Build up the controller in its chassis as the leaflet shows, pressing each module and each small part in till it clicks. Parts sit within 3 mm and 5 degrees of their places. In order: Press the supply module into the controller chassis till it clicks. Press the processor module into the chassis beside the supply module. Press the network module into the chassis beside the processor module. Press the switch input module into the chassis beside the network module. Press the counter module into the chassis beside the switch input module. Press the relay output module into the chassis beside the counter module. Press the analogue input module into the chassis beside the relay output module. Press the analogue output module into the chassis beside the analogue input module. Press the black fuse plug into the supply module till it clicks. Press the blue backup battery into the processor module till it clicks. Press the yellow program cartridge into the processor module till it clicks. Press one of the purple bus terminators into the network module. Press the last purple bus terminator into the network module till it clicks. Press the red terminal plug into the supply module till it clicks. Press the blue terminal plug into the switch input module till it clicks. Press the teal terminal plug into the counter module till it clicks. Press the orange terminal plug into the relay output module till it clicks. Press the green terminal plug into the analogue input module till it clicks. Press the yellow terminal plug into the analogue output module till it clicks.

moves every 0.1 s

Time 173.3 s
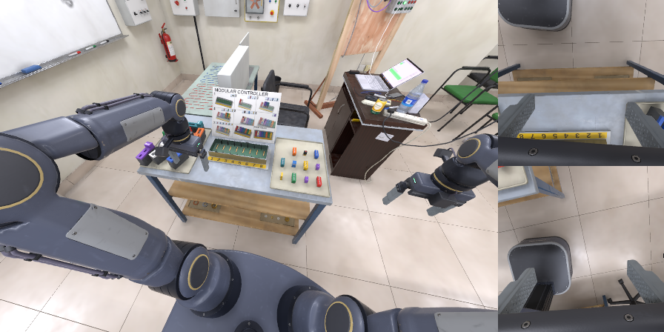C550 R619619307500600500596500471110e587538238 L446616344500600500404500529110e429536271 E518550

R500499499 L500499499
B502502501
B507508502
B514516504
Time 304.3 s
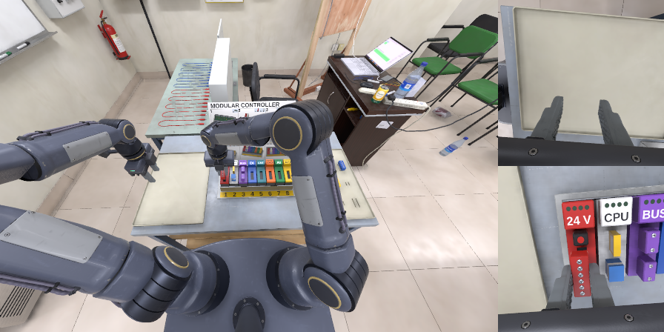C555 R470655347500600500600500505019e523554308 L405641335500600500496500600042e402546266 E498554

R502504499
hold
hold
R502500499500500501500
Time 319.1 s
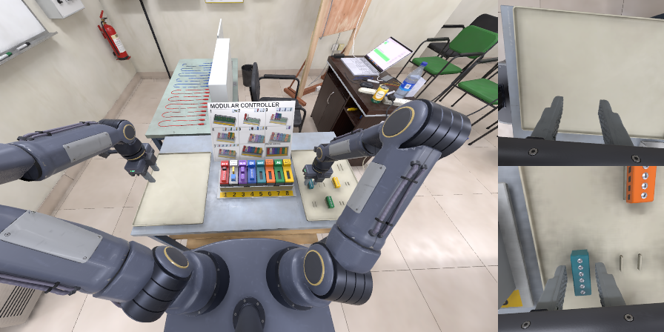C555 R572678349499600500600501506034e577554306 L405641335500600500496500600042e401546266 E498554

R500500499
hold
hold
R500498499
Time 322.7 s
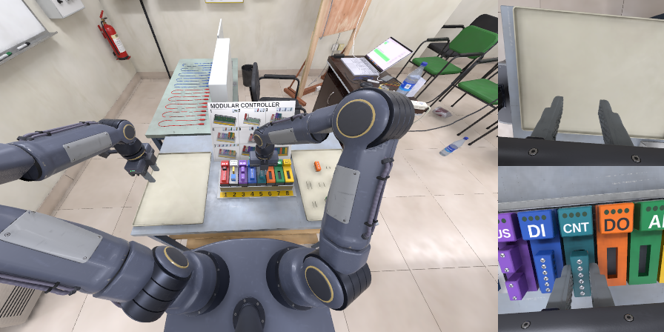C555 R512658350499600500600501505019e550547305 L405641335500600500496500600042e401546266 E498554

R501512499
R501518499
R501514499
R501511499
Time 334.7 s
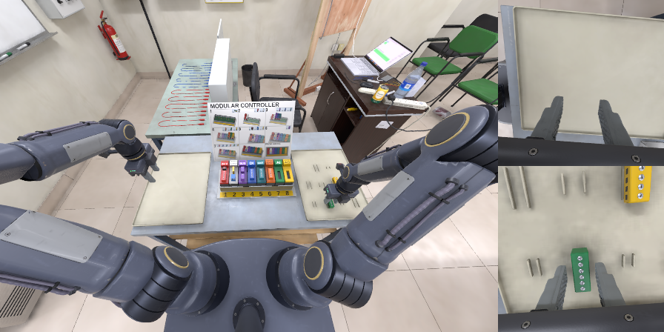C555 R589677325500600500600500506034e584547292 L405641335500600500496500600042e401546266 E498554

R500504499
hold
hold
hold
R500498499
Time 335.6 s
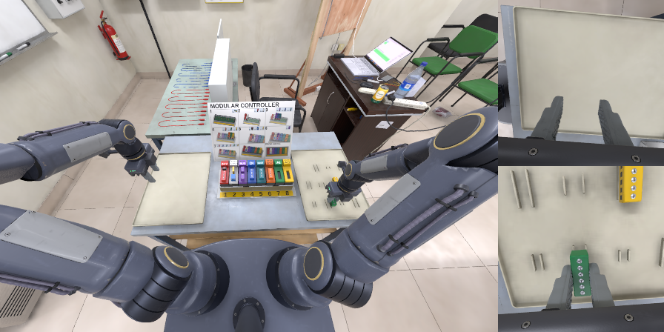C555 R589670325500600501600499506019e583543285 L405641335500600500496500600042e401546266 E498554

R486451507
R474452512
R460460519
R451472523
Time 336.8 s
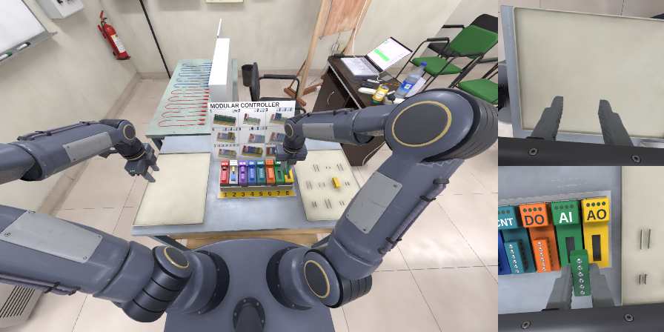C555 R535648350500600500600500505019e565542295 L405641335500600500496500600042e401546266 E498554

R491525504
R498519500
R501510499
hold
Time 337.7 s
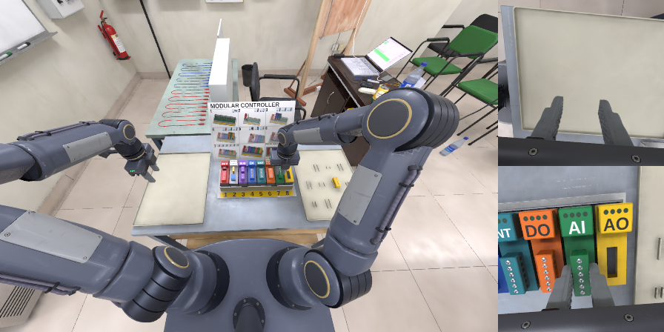C555 R533657351500600501600500505019e562545301 L405641335500600500496500600042e401546266 E498554

R501506499500501500500
R501512499
R501518499
R501514499
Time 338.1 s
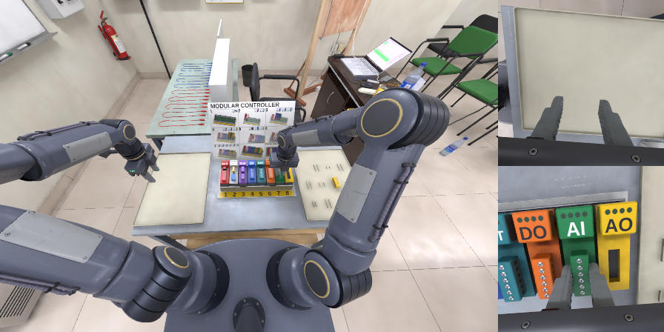C555 R533661352500600501600500504019e561546304 L405641335500600500496500600042e401546266 E498554

R501511499
R501506499
R501500499
R501498499
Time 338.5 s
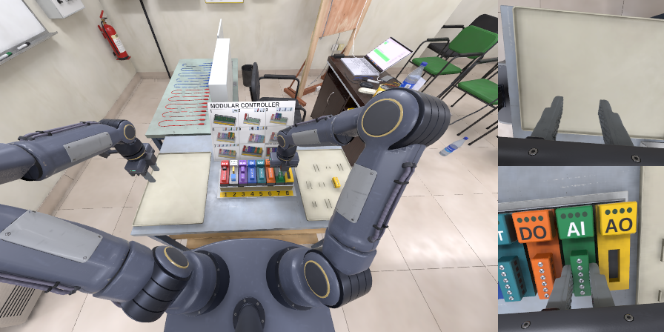C555 R533660351500600500600500504019e561546303 L405641335500600500496500600042e401546266 E498554

hold
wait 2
R501498499500500500510
hold
hold
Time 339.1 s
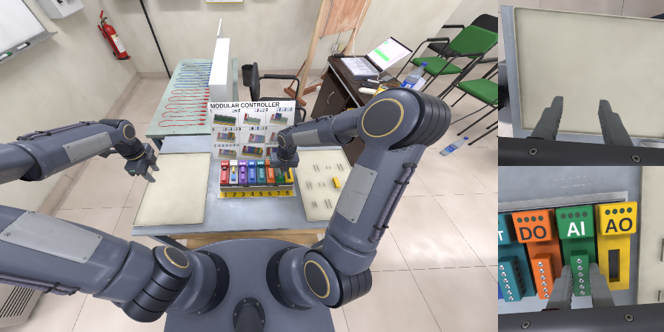C555 R533661351500600501600500504019e561546303 L405641335500600500496500600042e401546266 E498554

hold
hold
hold
R500498499
R500485499
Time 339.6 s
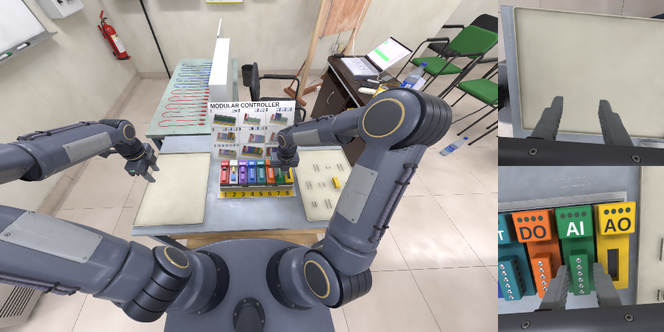C555 R533660351500600500600500504029e561546303 L405641335500600500496500600042e401546266 E498554

R504470499500500500505
R522467499
R543474499
R559486498
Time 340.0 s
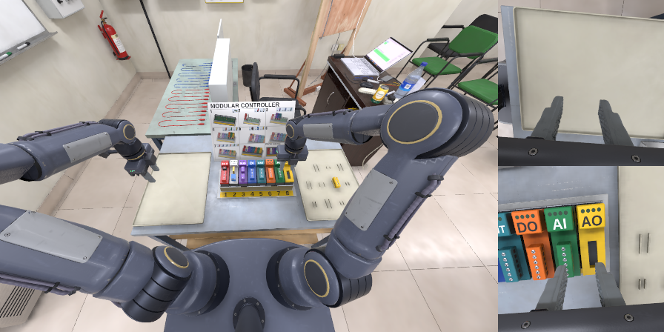C555 R541649351500600501600500504034e567542294 L405641335500600500496500600042e401546266 E498554

R566494498500499500500
R567499497
R567501498
R566502498
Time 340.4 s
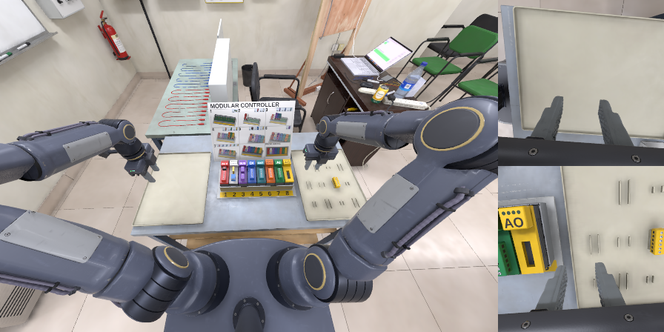C555 R568647351500600501600500505034e576542288 L405641335500600500496500600042e401546266 E498554

R567504498
R566510498
R561519498
R548532499
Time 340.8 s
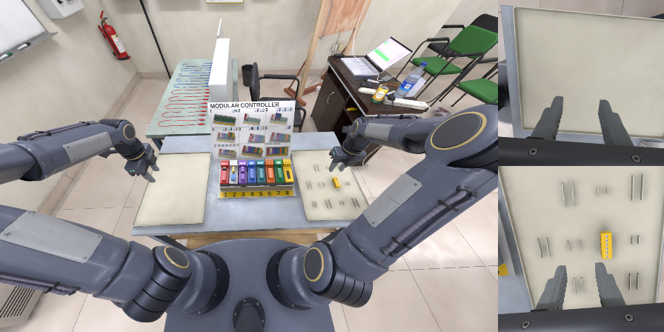C555 R595652351500600500600500505034e583545289 L405641335500600500496500600042e401546266 E498554

R535541499
R519541499
R506533499
R500519499
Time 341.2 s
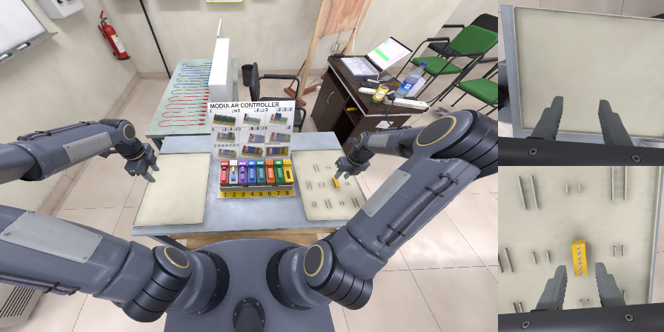C555 R604668351500600500600500505034e589554297 L405641335500600500496500600042e401546266 E498554

R499507499500500500500
hold
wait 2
R500499499
R500504499
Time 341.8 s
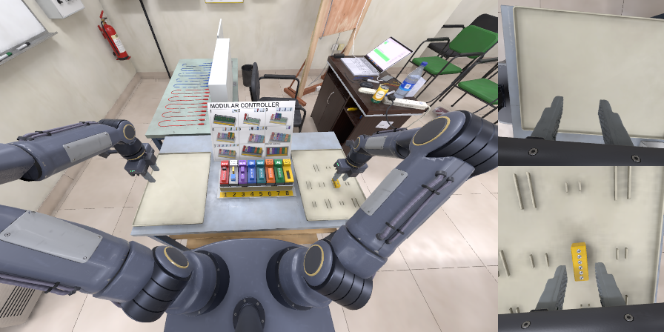C555 R604670351500600500600500505034e589554298 L405641335500600500496500600042e401546266 E498554

R499512499
R498518499500499500500
R499519499
R500514499500500499466
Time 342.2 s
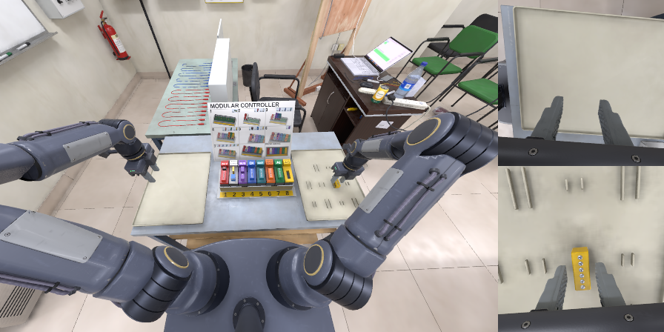C555 R604675351500600500600500506034e590558302 L405641335500600500496500600042e401546266 E498554

R500506499
hold
hold
hold
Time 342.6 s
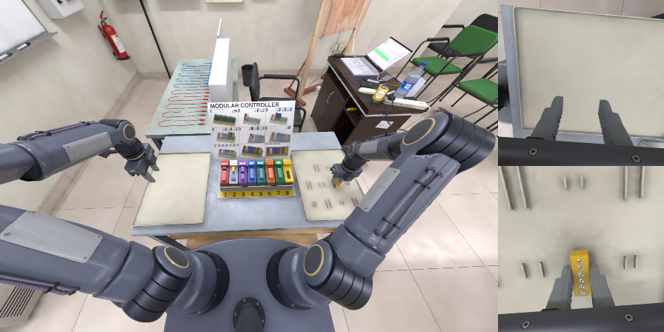C555 R604678351501600500600499505019e590559303 L405641335500600500496500600042e401546266 E498554

hold
R500494499
R500484499
R500471499
R499461499
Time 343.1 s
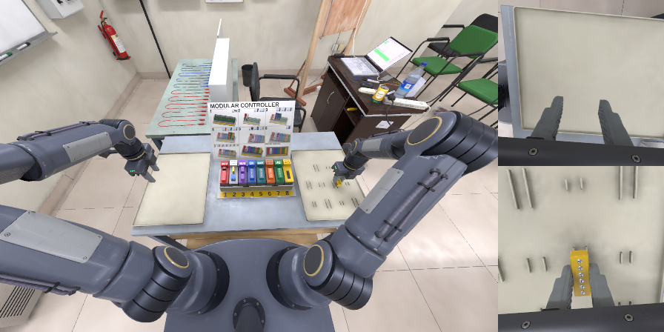C555 R604672351501600500600499505019e589555300 L405641335500600500496500600042e401546266 E498554

R491453500
R478450500
R464455500500500501500
R452464500
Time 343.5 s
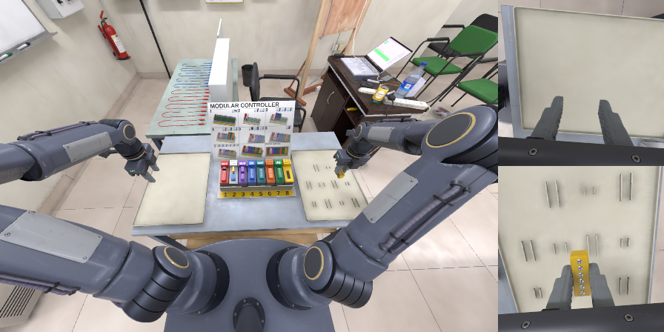C555 R596653351500600501600500505019e583546290 L405641335500600500496500600042e401546266 E498554

R443477501
R439486501
R437492501
R437496500500501500500
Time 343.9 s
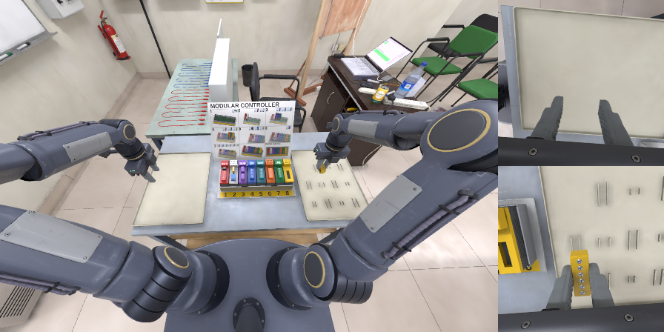C555 R572646351500600500600500505019e576541287 L405641335500600500496500600042e401546266 E498554

R437499500
R439503501
R451510501e486505518
R467521500
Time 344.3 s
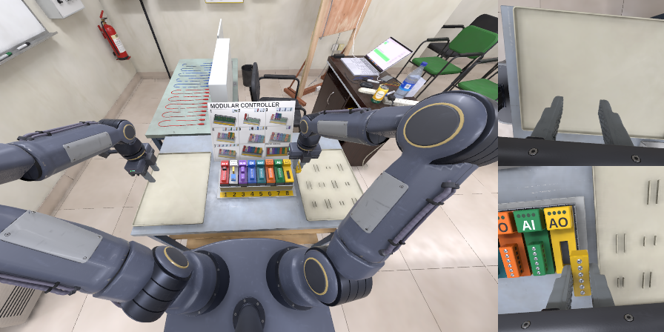C555 R550647351501600500600499505019e569541293 L405641335500600500496500600042e401546266 E498554

R484525499
R494523499
R499514499
R501506499
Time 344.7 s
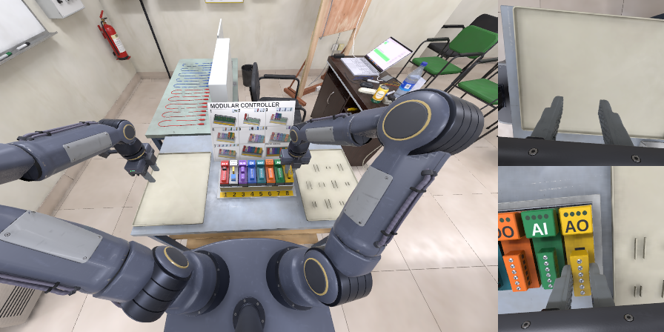C555 R543656351500600500600500504019e567544299 L405641335500600500496500600042e401546266 E498554

hold
hold
R501501499
R501502500
R501504500
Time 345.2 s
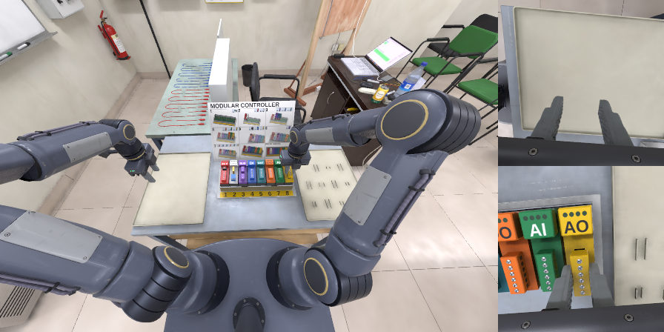C555 R543657351500600500600500505019e567545299 L405641335500600500496500600042e401546266 E498554

R500506499
R500512499
R501517499
R501514499
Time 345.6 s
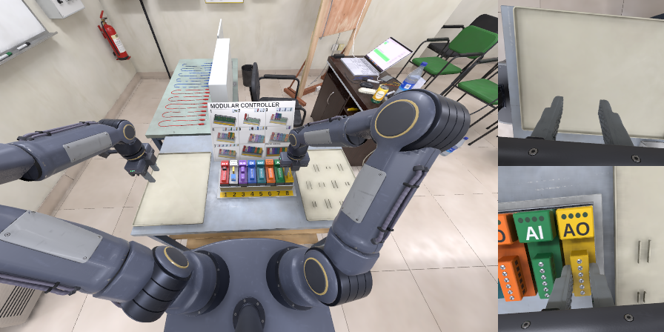C555 R543661352500600500600500504019e566546302 L405641335500600500496500600042e401546266 E498554

R501511499
R501506499
R501500499
R501499499
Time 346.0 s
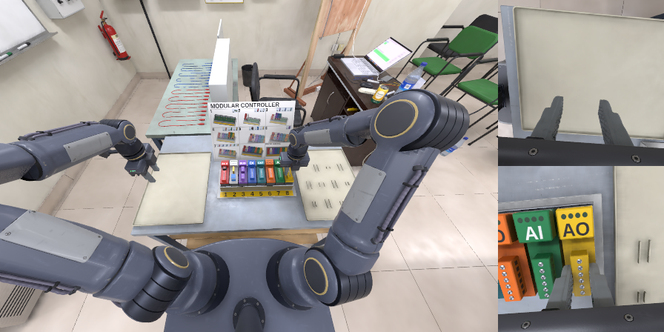C555 R543660352500600500600500504019e566546301 L405641335500600500496500600042e401546266 E498554

hold
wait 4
R501498499
hold
hold
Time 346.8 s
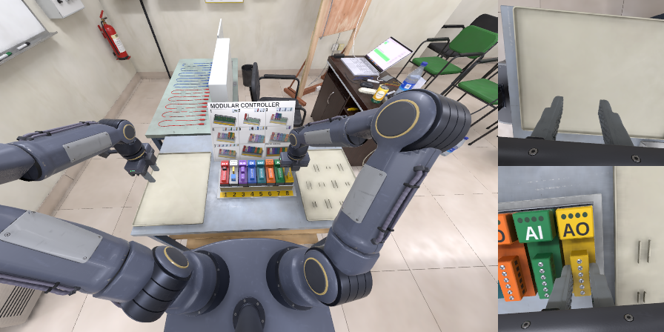C555 R543660351500600500600500504019e566546301 L405641335500600500496500600042e401546266 E498554

R501498499500500500510
hold
hold
hold
hold
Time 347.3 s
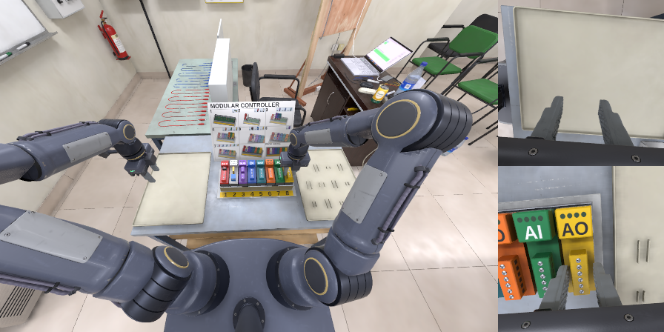C555 R544660352500600500600500504029e566546301 L405641335500600500496500600042e401546266 E498554

hold
R500492499
R501477499
R504462495500500500540
R510452488500500500540
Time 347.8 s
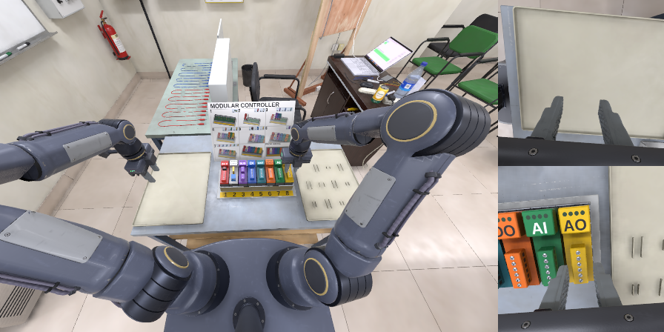C555 R544654351500600500600500505029e568543295 L405641335500600500496500600042e401546266 E498554

R519453478500500500540
R530461467500500500540
R536473459500500500533
R538484457
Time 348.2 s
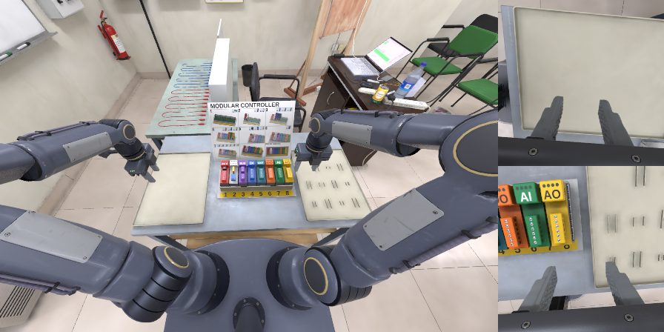C555 R555636339500600501600500504066e574536275 L405641335500600500496500600042e401546266 E498554

R535491461
R528497469499500500500
R519499479
R509500490
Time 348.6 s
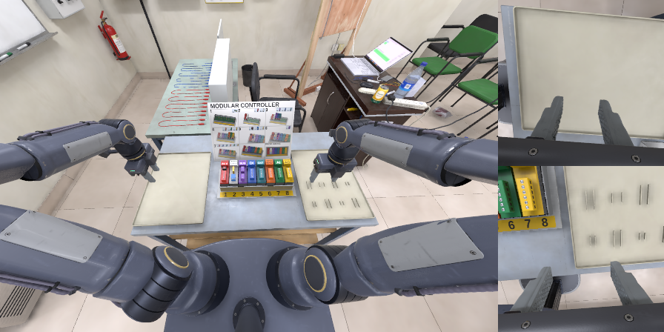C555 R566633327500600500600500505070e577535260 L405641335500600500496500600042e401546266 E498554

hold
R500499499
hold
hold
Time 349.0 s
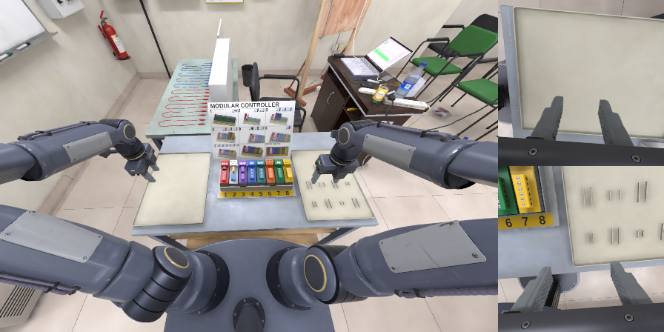C555 R567633326500600500600500505070e577535260 L405641335500600500496500600042e401546266 E498554

hold
hold
hold
hold
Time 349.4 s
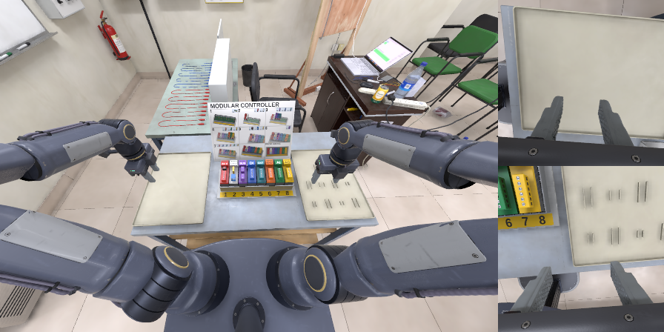C555 R567633326500600500600500505070e577535260 L405641335500600500496500600042e401546266 E498554

hold
hold
hold
hold
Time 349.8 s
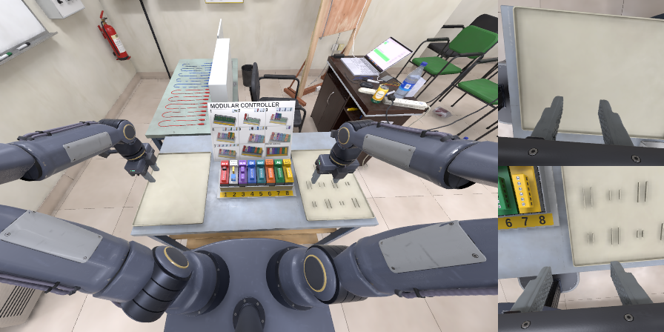C555 R567633326500600500600500505070e577535260 L405641335500600500496500600042e401546266 E498554

done
